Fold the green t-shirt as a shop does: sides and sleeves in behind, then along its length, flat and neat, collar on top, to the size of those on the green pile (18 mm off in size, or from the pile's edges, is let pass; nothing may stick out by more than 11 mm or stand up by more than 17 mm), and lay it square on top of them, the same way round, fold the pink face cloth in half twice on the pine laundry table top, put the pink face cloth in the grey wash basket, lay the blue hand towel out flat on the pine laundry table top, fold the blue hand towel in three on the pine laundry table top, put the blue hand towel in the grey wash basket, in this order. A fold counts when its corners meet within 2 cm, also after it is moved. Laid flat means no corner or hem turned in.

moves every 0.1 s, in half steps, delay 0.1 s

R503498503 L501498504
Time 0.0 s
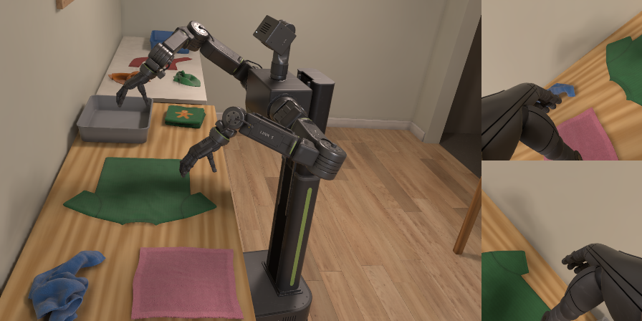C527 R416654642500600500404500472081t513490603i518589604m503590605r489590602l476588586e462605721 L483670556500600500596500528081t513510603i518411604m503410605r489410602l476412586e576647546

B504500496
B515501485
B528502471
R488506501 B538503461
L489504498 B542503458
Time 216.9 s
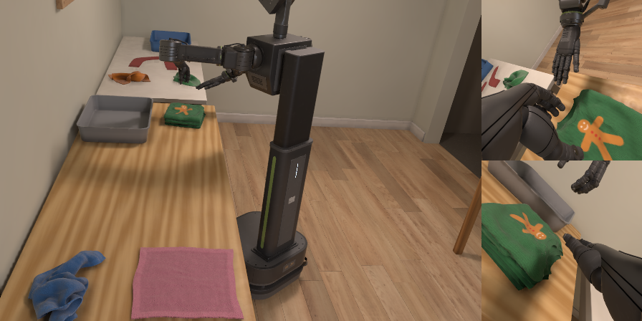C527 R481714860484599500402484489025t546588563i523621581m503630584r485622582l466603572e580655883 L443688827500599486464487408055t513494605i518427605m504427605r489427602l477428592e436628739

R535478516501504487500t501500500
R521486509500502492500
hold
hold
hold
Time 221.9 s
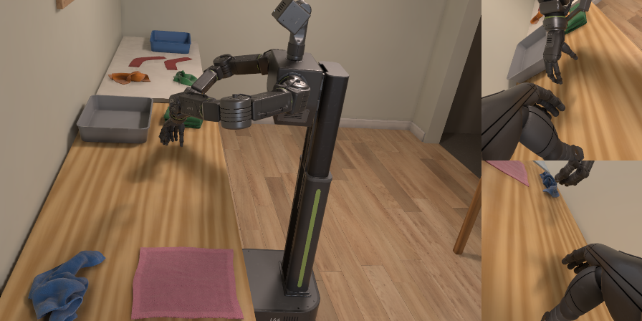C527 R449710687494600494442491419081t512490603i518589604m504590605r490590602l476588586e495650776 L459688640510599491547487413055t513494605i518427605m504427605r489427602l477428592e511625569

B493513522
B496506511
B498503503
B500507500
B500514500
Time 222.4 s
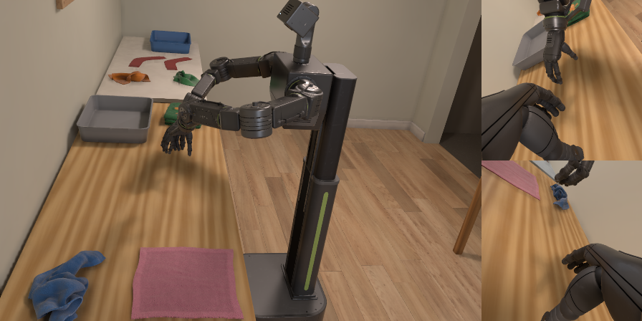C527 R453711673495600493448491415081t512490603i518589604m504590605r490590602l476588586e492650764 L466689626511599491554487417055t513494605i518427605m504427605r489427602l477428592e523625559

B500523500
B499531500
B499538500
B499543500
B499549500
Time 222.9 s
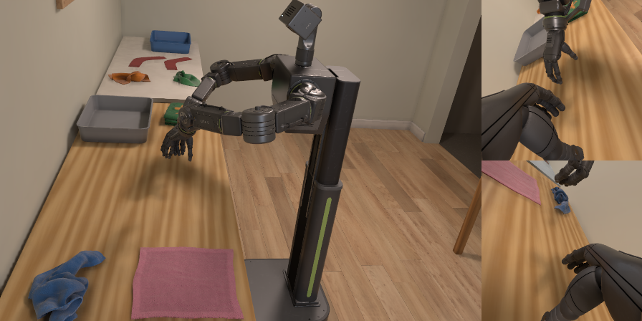C527 R455711660495600493448491415081t512490603i518589604m504590605r490590602l476588586e494650751 L468689613511599491554487417055t513494605i518427605m504427605r489427602l477428592e525625545

B499554500
B499558500
B499562500
B499565501
B499566501
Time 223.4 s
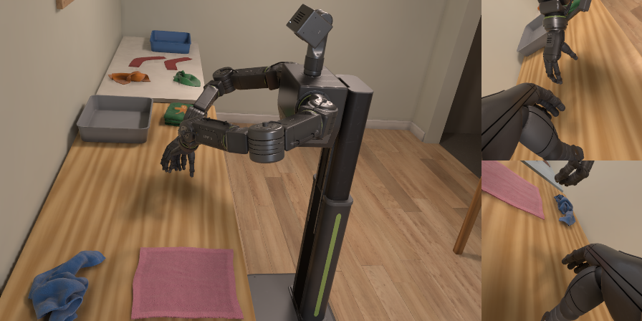C527 R459711631495600493448491415081t512490603i518589604m504590605r490590602l476588586e499650721 L472689584511599491553486417055t513494605i518427605m504427605r489427602l477428592e529625516

B499567500
B498567500
B498566500
B499564500
B499561500
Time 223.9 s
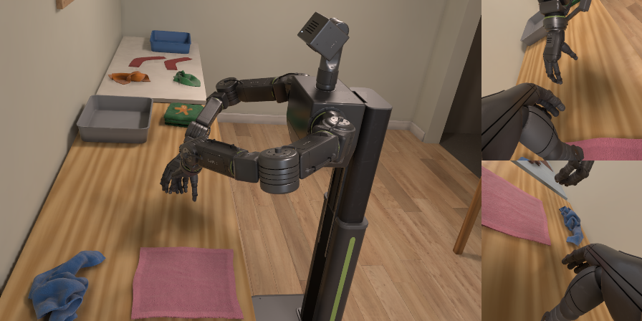C527 R464711594495600493448491415081t512490603i518589604m504590605r490590602l476588586e504650685 L478689548511599491554487417055t513494605i518427605m504427605r489427602l477428592e535625480

B499557501
B499553501
B499547500
B499541500
B499535500
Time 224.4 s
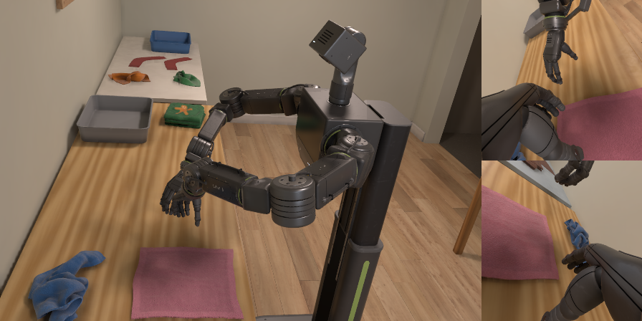C527 R469711564495600493448491415081t512490603i518589604m504590605r490590602l476588586e508650655 L482689518511599492554487417055t513494605i518427605m504427605r489427602l477428592e539625450

B500528500
B500520500
B500513500
hold
hold
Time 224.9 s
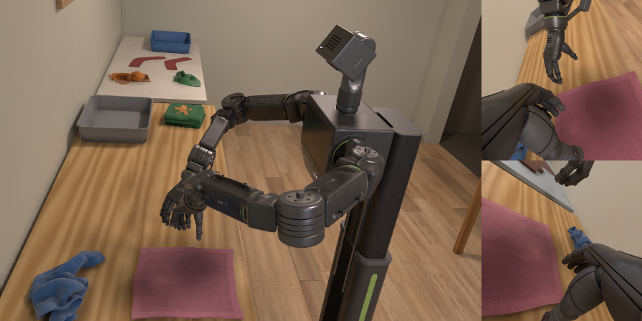C527 R471711550495600493448491415081t512490603i518589604m504590605r490590602l476588586e510650642 L484689504511599491554487417055t513494605i518427605m504427605r489427602l477428592e541625437

hold
R504500499502506500500t500501500i500499500m500498500r500499500l500499501 L503502497500494502500 B500500500
R507500494501512498500t500502501i500498501m500497500r500497500l500498501 L504506491503486503500t500499500l499498499
R508502492503516497500 L505508486503480505500i500501500l499497499
R510502491503518497500t500503501i500497501m500497500r500497500l500498501 L505510486504478507500t499500500i500501500r500501500l499498499
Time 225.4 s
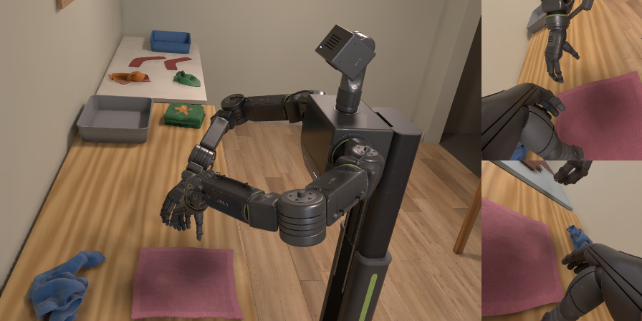C527 R471711550495600494446492417081t513491604i518588604m504588605r490589602l476587586e510651641 L484689504511599492557487419055t513494605i518427605m504427605r489427602l477428592e543626436

R509502494503518497500 L505512486504478507500t500495500i500503500m500501500
R509502494501520498500t500504500i500498500m500497500r500498500l500499500 L505514488504476507500t500499500i500501500m500502500r500502500l500498499
R510504491503524497500t500504501i500499500m500499500r500497500 L505518486503472505500t500494500i500503500l500498499
R512506491503526497500t500512502i500495502m500497501r500495500l500499501 L505522485504470507500t500500499i500501500m500502500r500502500
R512508489503528497500t500503500i500496500m500496500 L504526483504468507500t500501500l499499499
